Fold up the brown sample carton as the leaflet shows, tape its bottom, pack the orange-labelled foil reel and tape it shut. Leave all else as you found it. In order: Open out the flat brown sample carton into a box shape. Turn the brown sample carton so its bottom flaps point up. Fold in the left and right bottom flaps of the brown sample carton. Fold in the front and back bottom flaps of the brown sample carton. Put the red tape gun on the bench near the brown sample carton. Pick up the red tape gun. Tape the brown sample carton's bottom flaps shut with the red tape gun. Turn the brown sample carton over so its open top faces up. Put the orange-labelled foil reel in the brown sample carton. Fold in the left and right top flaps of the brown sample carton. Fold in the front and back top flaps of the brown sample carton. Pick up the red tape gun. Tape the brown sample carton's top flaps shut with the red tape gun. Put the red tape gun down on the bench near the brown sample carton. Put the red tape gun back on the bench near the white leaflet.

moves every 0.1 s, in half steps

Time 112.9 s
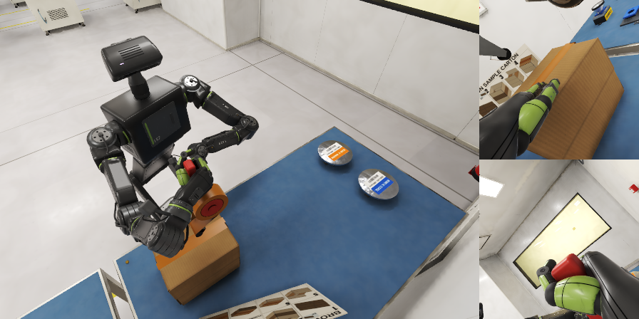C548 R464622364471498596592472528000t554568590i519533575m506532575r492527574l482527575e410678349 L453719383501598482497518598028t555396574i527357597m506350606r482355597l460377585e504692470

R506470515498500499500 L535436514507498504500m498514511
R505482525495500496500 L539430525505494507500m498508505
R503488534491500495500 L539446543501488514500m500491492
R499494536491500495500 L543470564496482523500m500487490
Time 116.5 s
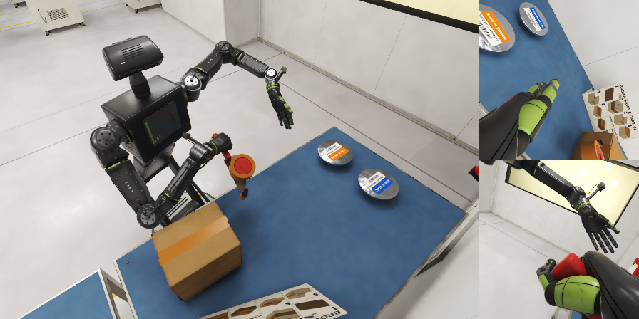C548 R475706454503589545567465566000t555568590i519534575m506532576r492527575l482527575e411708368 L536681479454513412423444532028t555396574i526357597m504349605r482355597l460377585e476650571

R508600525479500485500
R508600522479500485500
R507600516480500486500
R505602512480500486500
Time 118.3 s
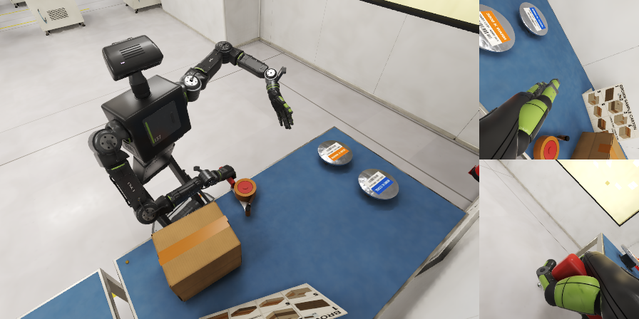C548 R479770458521596517560474576000t555568590i519533575m506532575r492527574l482527575e397725381 L536681479454513412423444532028t555396574i526357597m504349605r482355597l460377585e477650571

hold
L498496496
hold
hold
hold
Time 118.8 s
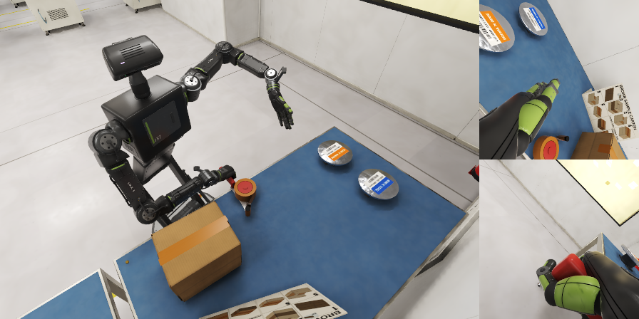C548 R479770458521596517560474576000t555568590i519533575m506532575r492527574l482527575e397725381 L536681479454513412423444532028t555396574i526357597m504349605r482355597l460377585e477650571

R498502499504500501500t498505497i500500499m500500499r500500498l501500499
Rt500499500i500501500m500500499r500501500l500501500
R497502497t501499500i500501501m500502501r499502501l499501501
Rt502498500i500502502m500503502l499501501
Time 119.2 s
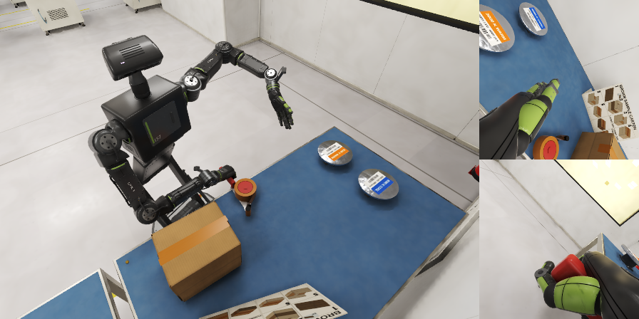C548 R479770458520596518560473575000t555564592i519534576m506532576r492527575l481528575e398725381 L536681479454513412423444532028t555396574i526357597m504349605r482355597l460377585e477650571

Rt500482515i501508520m499511517r498511516l496513517
Rt483447532i503537546m499545543r496547542l495541535
Rt463435530i503552545m499554543r494561542l494559530
Rt454431511i502540526m499543527r498548526l496550514
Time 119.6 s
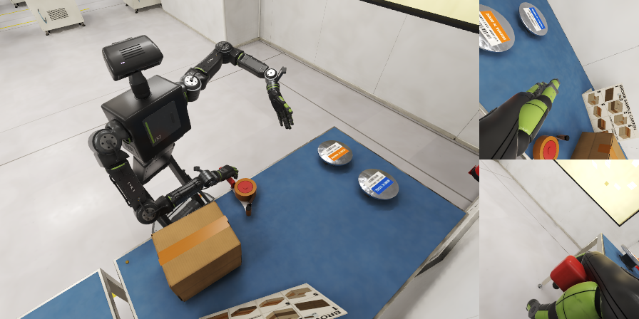C548 R479770458521596518560473575051t534510625i522574624m505577621r487576619l474576611e397725381 L536681479454513412423444532028t555396574i526357597m504349605r482355597l460377585e477650571

Rt469463499i499523505m499523508r500525506l499524499
Rt489496498i499512500m500509502r501509501l499511497
Rt501513502i499510500m500507501r500507501l499507498
Ri499507500l499506498
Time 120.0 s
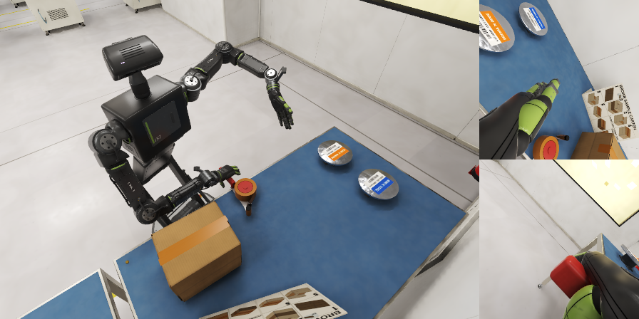C548 R479770458521596518560473575081t515496624i521591625m504592625r487593622l473593608e397725381 L536681479454513412423444532028t555396574i526357597m504349605r482355597l460377585e477650571

Rt501506501m500503501r500503500
Ri500502500l500502499
hold
R495492496
R491472492
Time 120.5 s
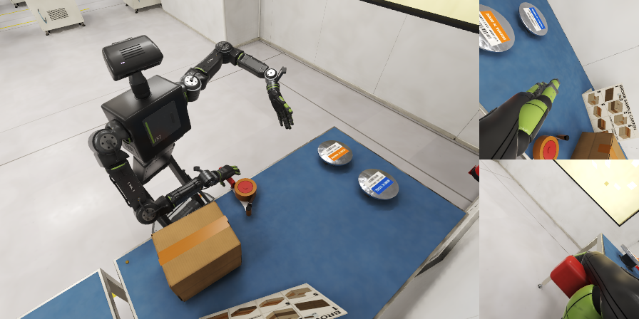C548 R479769458521596518560473575080t515499625i521594625m504594626r487595622l473593608e397724381 L536681479454513412423444532028t555396574i526357597m504349605r482355597l460377585e477650571

R486450488
R485432487
R480424483506504502500
R475420477516510508500 L497498500
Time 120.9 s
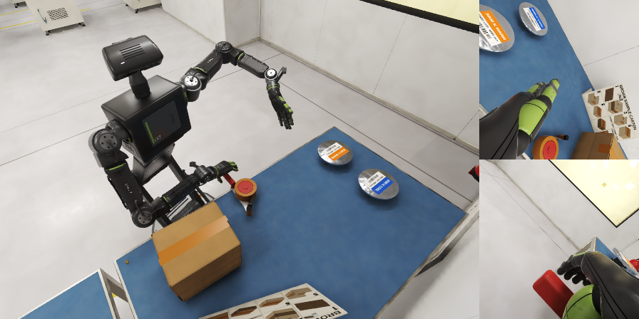C548 R476758455521596519560472575080t515499625i521594625m504594626r487595622l473593608e395722376 L536681479454513412423444532028t555396574i526357597m504349605r482355597l460377585e477650571

R472418474525514513500
R471414473530518517500
R471410473533520517500
R471410473533520517500
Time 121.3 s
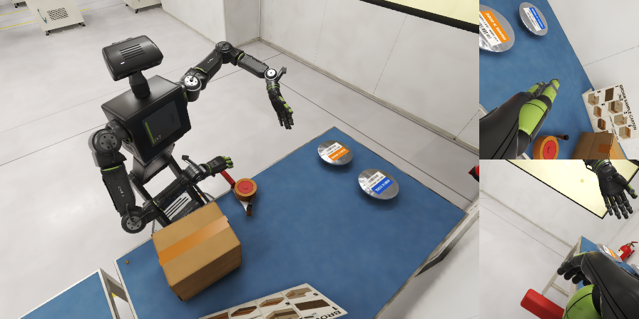C548 R469737449513592538574465558080t515499625i521594625m504594626r487595622l473593608e388720370 L536681479454513412423444532028t555396574i526357597m504349605r482355597l460377585e477650571

R472408471534520518500
R473408473534518518500
R470412467534520518500
R468420457536522520500
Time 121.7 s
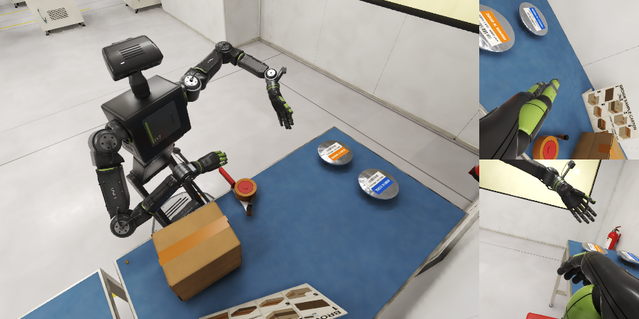C548 R463717444509580559586464536080t515499625i521594625m504594626r487595622l473593608e381718364 L536681479454513412423444532028t555396574i526357597m504349605r482355597l460377585e477650571

R465436445539522519500e439490480
R463454435539522519500e420486480
R462468427537522521500
R463474425536520520500
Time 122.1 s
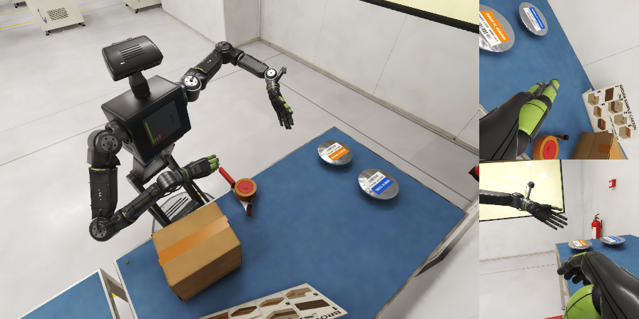C548 R455705430510562578595471511080t515499625i521594625m504594626r487595622l473593608e365714359 L536681479454513412423444532028t555396574i526357597m504349605r482355597l460377585e477650571

R466478422537520518500
R469478422537520518500
R469476419536522520500
R469474419534520518500
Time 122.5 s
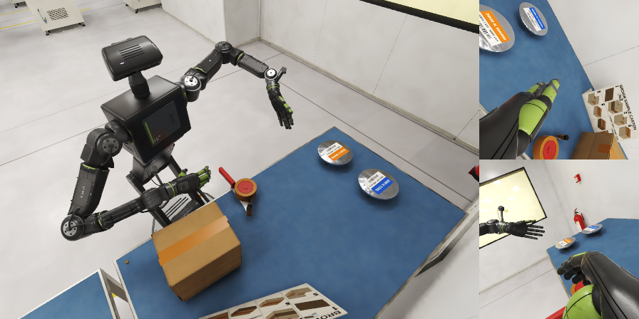C548 R449699413516540590598485489080t515499625i521594625m504594626r487595622l473593608e345705357 L536681479454513412423444532028t555396574i526357597m504349605r482355597l460377585e477651571

R470472417536520520500
R474472416536520520500
R475470414537520518500
R477470413537522518500
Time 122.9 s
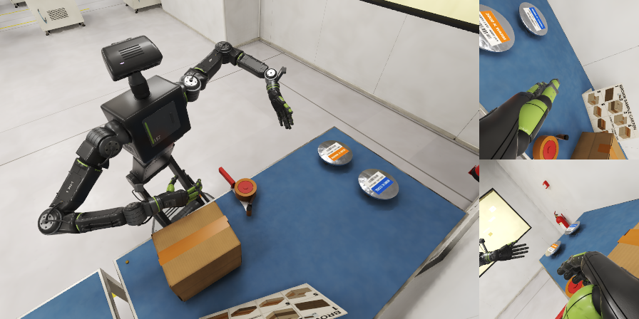C548 R443692395527518595596505472080t515499625i521594625m504594626r487595622l473593608e332695357 L536681479454513412423444532028t555396574i526357597m504349605r482355597l460377585e477651571

R478470411536520520500
R480470408536520520500
R482472415533518517500
R485476428528516513500
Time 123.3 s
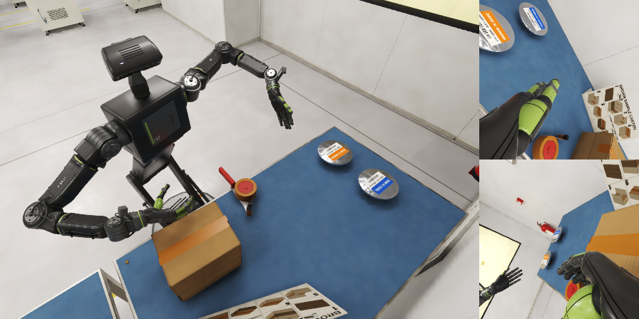C548 R440685375541498591588527461080t515499625i521594625m504594626r487595622l473593608e325688358 L536681479454513412423444532028t555396574i526357597m504349605r482355597l460377585e477651571

R490484450519512508500
R495492478
R498498496502500501500
hold
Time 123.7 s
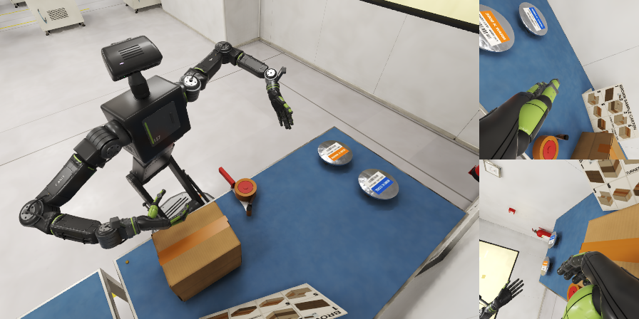C548 R439683368546492589585534459080t515499625i521594625m504594626r487595622l473593608e323686359 L536681479454513412423444532028t555396574i526357597m504349605r482355597l460377585e477651571

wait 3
R498500499
hold
R498500499
hold
hold
Rt504503501i500503500m500501500
